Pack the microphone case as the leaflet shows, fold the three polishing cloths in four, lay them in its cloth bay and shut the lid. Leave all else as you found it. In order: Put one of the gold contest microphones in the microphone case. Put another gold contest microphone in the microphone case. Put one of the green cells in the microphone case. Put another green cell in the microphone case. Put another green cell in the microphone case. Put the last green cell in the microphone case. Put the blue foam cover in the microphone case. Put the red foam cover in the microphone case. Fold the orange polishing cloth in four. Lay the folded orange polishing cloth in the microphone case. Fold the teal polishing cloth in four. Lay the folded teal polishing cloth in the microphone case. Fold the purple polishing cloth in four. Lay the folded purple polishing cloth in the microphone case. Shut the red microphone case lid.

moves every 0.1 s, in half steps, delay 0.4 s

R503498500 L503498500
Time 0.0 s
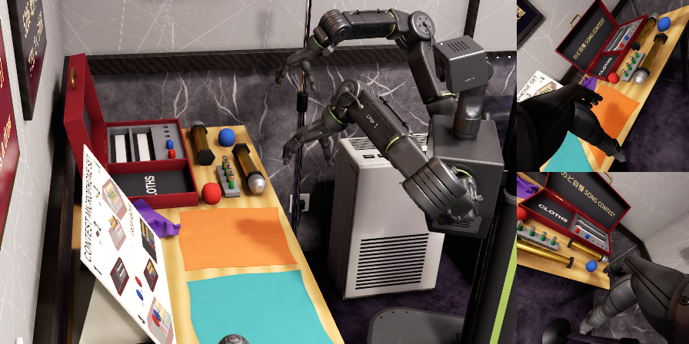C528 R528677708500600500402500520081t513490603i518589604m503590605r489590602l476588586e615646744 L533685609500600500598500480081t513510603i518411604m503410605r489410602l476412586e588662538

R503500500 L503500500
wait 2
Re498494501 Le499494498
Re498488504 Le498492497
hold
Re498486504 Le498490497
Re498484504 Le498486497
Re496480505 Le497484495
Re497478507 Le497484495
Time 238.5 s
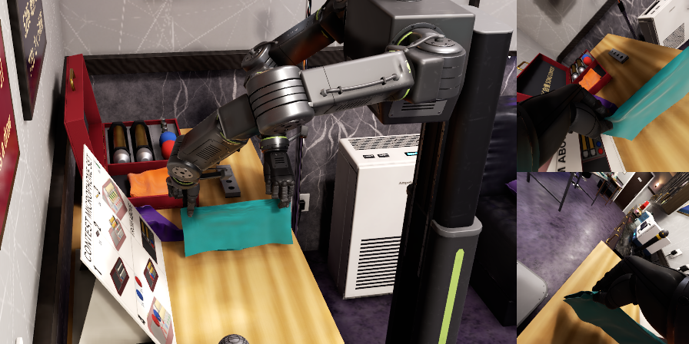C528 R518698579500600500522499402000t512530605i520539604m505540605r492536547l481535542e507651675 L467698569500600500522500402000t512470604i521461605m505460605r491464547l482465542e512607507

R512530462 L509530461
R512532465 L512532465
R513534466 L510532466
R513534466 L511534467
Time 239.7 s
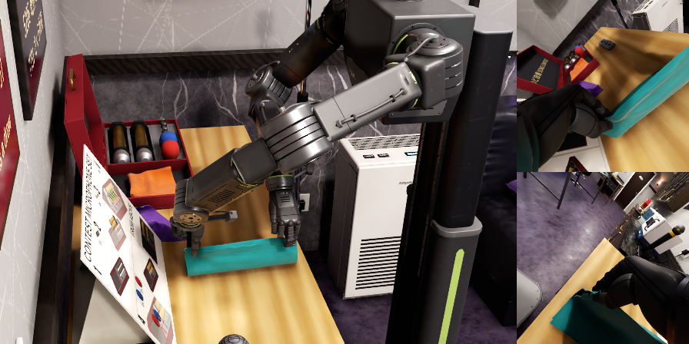C528 R522713562501600500522500402000t512530605i520539604m505540605r492536547l481535542e509661659 L470713552500600500522500402000t512470604i521461605m505460605r491464547l482465542e519620499

R511530470 L511530470
R510526473 L509524474
R510522476 L508520477
R509520479 L507518478
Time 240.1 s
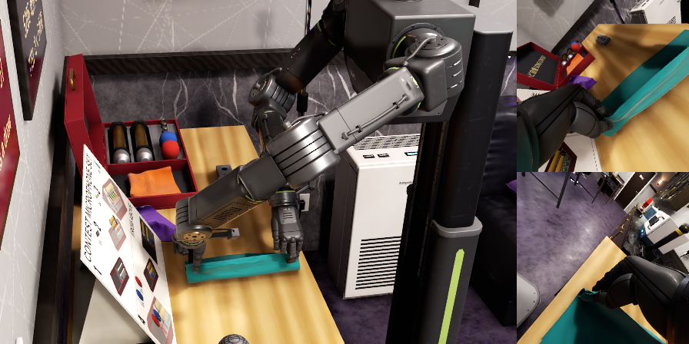C528 R523720556500600500522500402000t512530605i520539604m505540605r492536547l481535542e511664652 L472720546500600500522500402000t512470604i521461605m505460605r491464547l482465542e521625497

R507512485 L506512484
R504506492 L503506493
hold
hold
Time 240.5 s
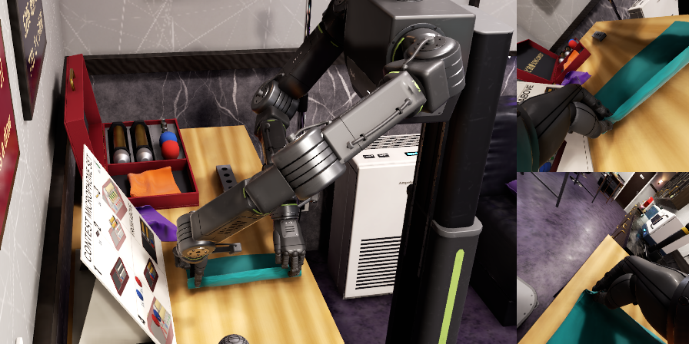C528 R524724551500600500522500402000t512530605i520539604m505540605r492536547l481535542e513666647 L473724541500600500522500402000t512470604i521461605m505460605r491464547l482465542e524629496

hold
hold
R503498500t504530485i494487493 L500498500t504470486
R503498498t503522490i497494497m499494495r500499501l501499502 L502496499t503478491i497506497m499506495r500500501l500500501
R504498495t501505497i500507500m500507499r500499503l501497503 L502496496t501495497i499493500m500492499r500501503l501501504
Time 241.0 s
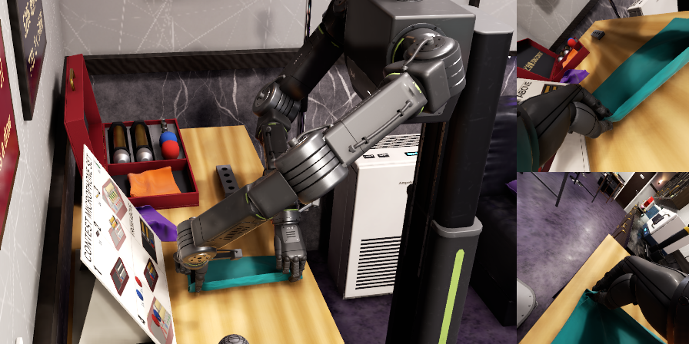C528 R525726549500600500522500402000t512530605i520539604m505540605r492536547l481535542e514666644 L473726540500600500522500402000t512470604i521461605m505460605r491464547l482465542e525631496

R504498495t500492500i500516501m500517501r500498507l500499505 L504496495t500507500i500483501m500486500r500502507l501502505
R504498495t501489501i501517501m501516501r500499505l500499506 L503498493t500511501i499483501m501483501r500501504l500502506
R504496492t500488501i499514500m500513501 L504496492t500512501i499486500l500501504
R505494487t500495500i499506500m500504500r500500502 L505494487t500506501i499495500m500494501r500500502l500500502
R506492481 L509490481t500501500m500499500l500500501
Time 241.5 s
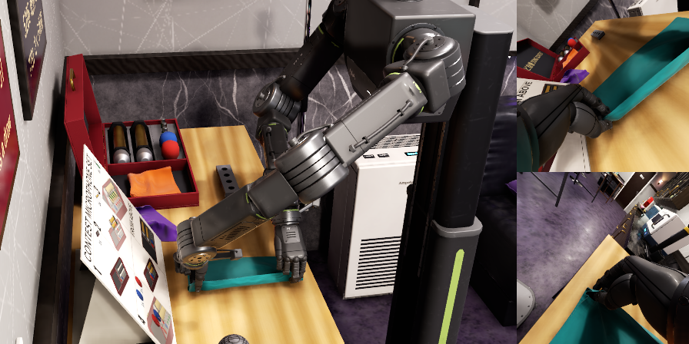C528 R525726549500600500522500402000t512532604i520543605m505544604r492535549l482533545e514666644 L473725539500600500522500402000t513468603i521457605m505456604r492465549l482466545e525630496

R507490475r500500502 L510490476i500501500m500501500
R507488475t500499500i500501500m500501500 L510488476t500501500i500499500m500499500r500500501
R506478484500504500500 L508480480500496500500i500499500m500499500r500500501
R501470494500508500500t500497500i500502500m500503500 L508468484500492500500t500502500i500498500m500498500
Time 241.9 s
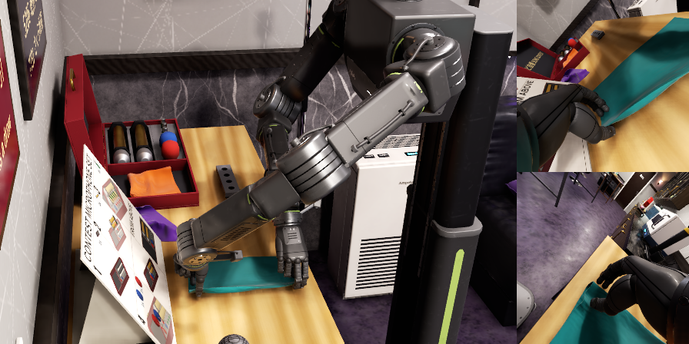C528 R525725547500600500522500402025t513521604i520558605m505559605r492534554l482533550e515666642 L473725537500600500522500402026t513480605i520441605m505441605r492465553l482467549e526630495

R500462503500510500500m500502500 L509462489500490500500t500502500m500498500r500501501
R498462504500510500500 L510462490500490500500
R498472504500508500500 L505472494
R500486503
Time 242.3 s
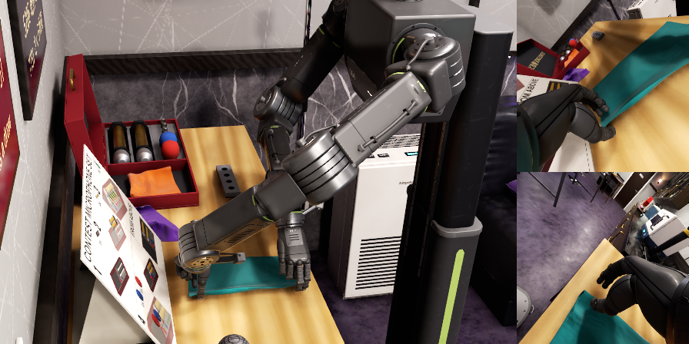C528 R526722543500600500521500402026t513520604i519559605m505559605r492534555l482533550e515666638 L475722533500600500523500403027t512480605i520441606m505441605r492466555l482468550e528628491

hold
hold
R490494520499512498500t500499500i500501500m500501500 L511494505500486497500t500501500i500499500m500499500
R478490535499526496500t500498500i500502500m500502500 L520490508504474495500t500502500i500498500m500498500
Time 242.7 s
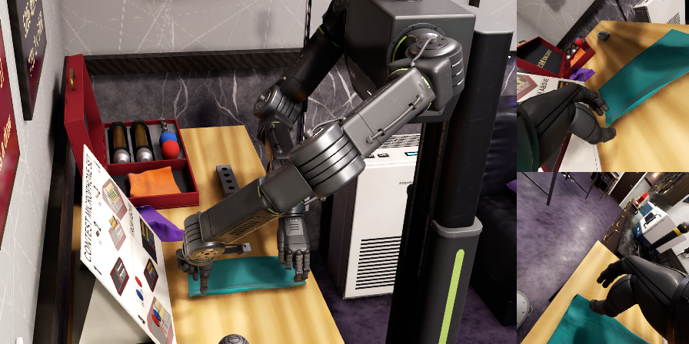C528 R526717543501600500515500401030t513518604i519560605m505561605r492534555l482533550e514666639 L476717531499600500528500404030t512482605i520440606m505439605r492467556l482468550e530623487

R469488546498536494500 L526486509504464495500i500498500
R469488549500538493500t500498500i500502500m500502500 L527486510504462492500t500502500i500498500
R467488550500538493500 L527486507504460492500t500502500i500498500m500499500
R467488550500538493500t500498500i500502500m500502500e513504552 L527486507504462492500t500502500i500498500m500498500
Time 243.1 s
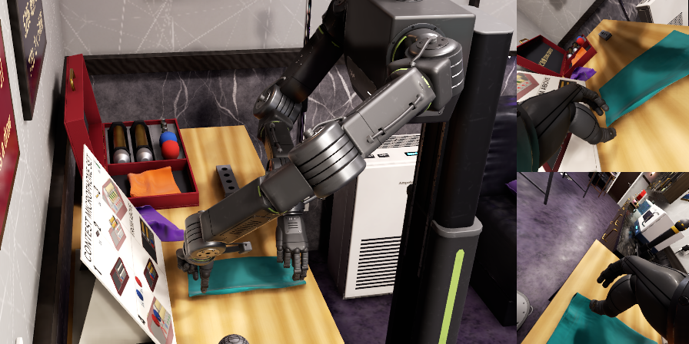C528 R524716544501600500511500401031t513518604i520561605m505561605r492534555l482533550e515666640 L477716531501600500532500405030t512482605i520439606m505439605r492467556l482468550e530622487

R467490550500540493500e514502551 L527486510505462494500
R469488549499540491500t500498500i500502500m500502500 L527486510505462494500t501502500i500498500m500498500
R469488549499540491500 L529486509505462494500
R468490548498538494500t500498500i500502500 L527488507504462495500t500502500m500499500
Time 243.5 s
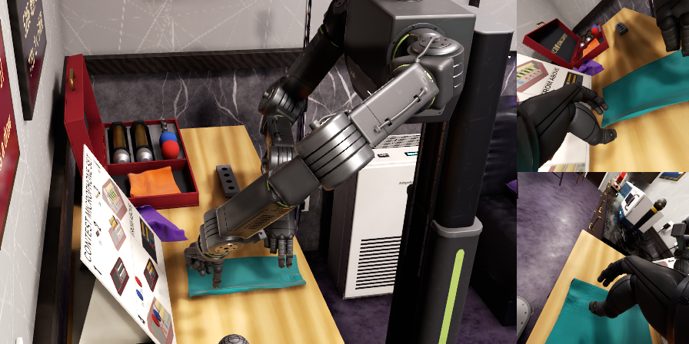C528 R519714553506600499488499401035t512516604i520563605m505563605r492534555l482533550e517668650 L481714532504600503553501415035t512484605i520437606m505437605r492467556l482468550e532617483

R468498535497538495500 L527494510504462495500i500499500
R468504520495538496500m500501500 L526502516505462497500m500499500
R470510509494538495500 L526510519508462497500t500501500
R470512506493536497500 L526512519509462499500i500499500e514528492
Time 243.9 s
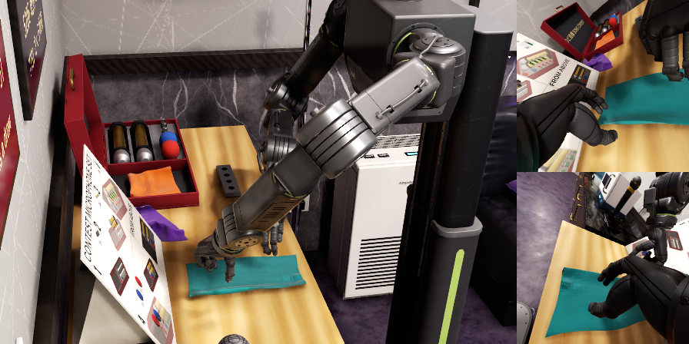C528 R513712561510599496465500407039t512514604i520565605m505565605r492534555l482533550e521669659 L486712533507599508572501430039t513486605i520435606m505435605r492467556l482468550e532611482

R472512505493536497500 L526512519509462499500e527534483
R472510505493538497500t500499500i500501500 L527512517507462500500t500501500m500499500e532540482
R472510505493538497500 L527512517507464500500e534548486
R472512505493538497500m500501500 L526512519507464500500i500499500e537550486
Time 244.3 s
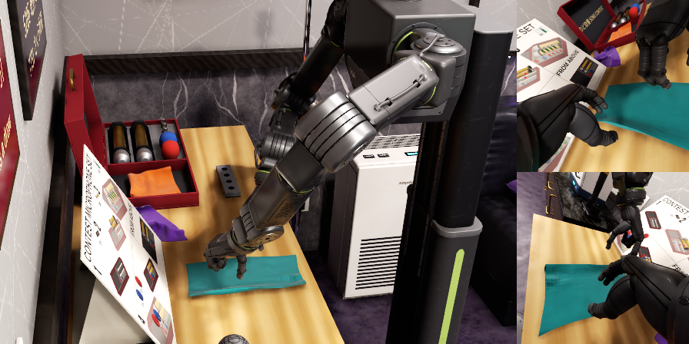C528 R508713565512599490444498417041t512513604i520566605m505566605r492534555l482533550e525670663 L490713536506599513586501449041t512487605i520434606m505434605r492467556l482468550e532609482

R472512505493538497500 L526512519508462501500e538552488
R471510504493538497500t501499500 L526512519508462501500t500501500e540556491
R472510505490538497500 L526512519508462501500e541556493
R472510505493536497500 L524510517507464500500e539554497
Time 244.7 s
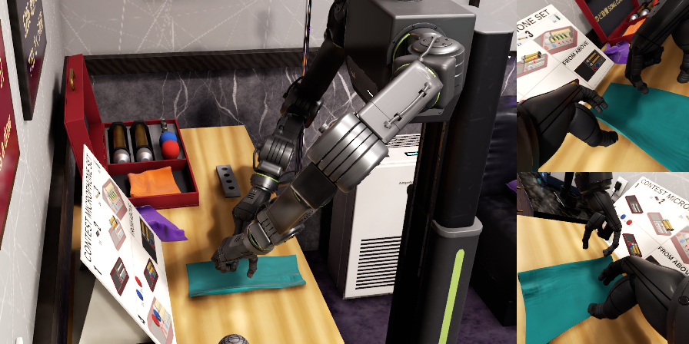C528 R502715565511598483427497432042t512512604i520567605m505566605r492534555l482533550e531673663 L494715539503598519595503470042t512488605i520434606m505433606r492467556l482468550e537616480

R482508506494524499500 L518506512504476499500e527538500
R491504504 L510502507503488500500e513518501
R498500501498504501500 Le504506502
hold
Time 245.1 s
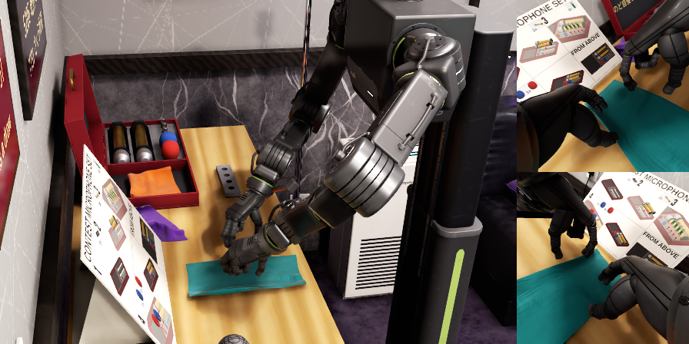C528 R497717566509597478414496448043t513511604i520567605m505567605r492534555l482533550e537676660 L498717542499597524599504490043t512489605i520433606m505433606r492467556l482468550e543625478

R501498502 L501500502
hold
R502502503 L501500502
R503510500 L500510503
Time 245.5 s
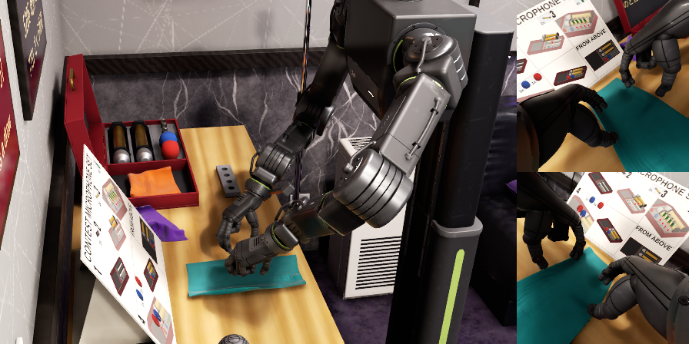C528 R495718566507596474409495458043t513511604i520567605m505567605r492534555l482533550e539677659 L500718543496597526600504501043t512489605i520433606m505433606r492467556l482468550e547630478

R506520498 L496520505
R508528497 L495528506
R507530500 L495530506
R506526501 L496526505
R504522502 L500520503
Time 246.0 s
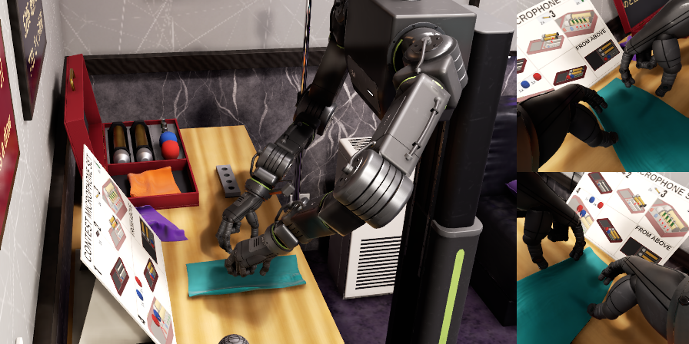C528 R495719566507596474409495458043t513511604i520567605m505567605r492534555l482533550e540677659 L500718543496597526600504501043t512489605i520433606m505433606r492467556l482468550e547630478

R501518502 L501516502
R501516502 L501514502
L501510502
hold
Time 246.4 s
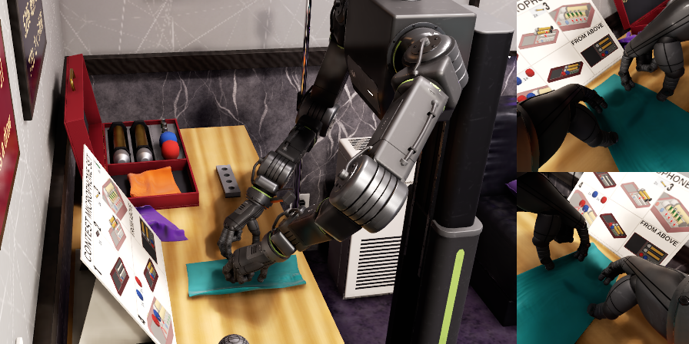C528 R496724565507596474409495458043t513511604i520567605m505567605r492534555l482533550e541677658 L499724544496596526600504501043t512489605i520433606m505433606r492467556l482468550e546634480

Lm500499500
hold
Rt499500501
L501502502
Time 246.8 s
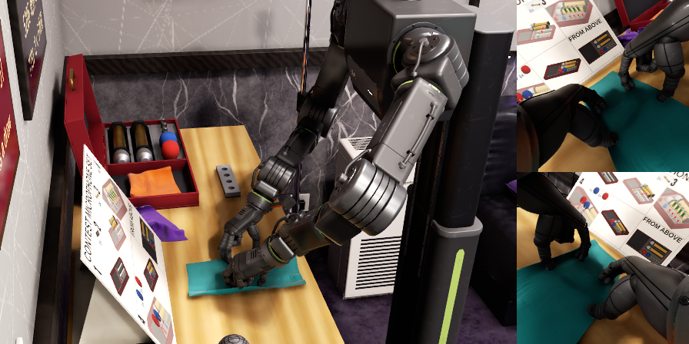C528 R496726565507596474409495458044t513511604i520567605m505567605r492534555l482533550e542677657 L499726544496597526600504501043t512489604i520433606m505433605r492467556l482468550e546635481

R501504502 L501504502
R501506502502500499500 Lt501500500
Rt500505500i500495500m500495500 Lt500495500i500505500m500505500
hold
Ri500495500m500495500 Li500505500
Rt500505500i500494500m500495500 Lt500495500i500506500m500505500
Rt499505500i500495500m500495500 Li500506500
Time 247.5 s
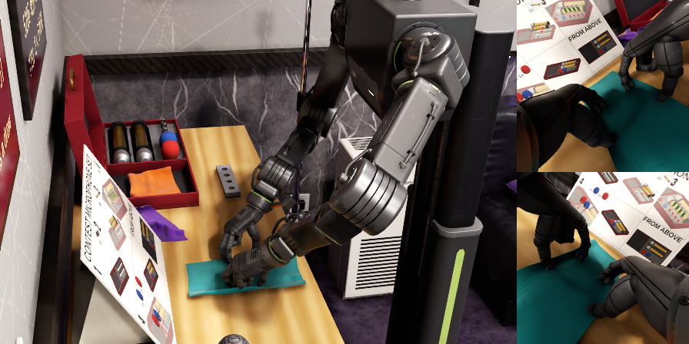C528 R496726565507596474409496458043t513512605i520567605m505567605r492534555l482533550e541677657 L499726544496597526600504501043t512489604i520433606m505433605r492467556l482468550e546635481

Rt499505500i500494500m500495500 Lt500495500i500506500m500504500
Rt499506500i500494500m500495500 Lt500495500i500506500m499504500
Rt499506500i500494500m499495500 Li500506500m499504501
Rt499507500i500494500m499495500 Lt499495500i500506500m499504501
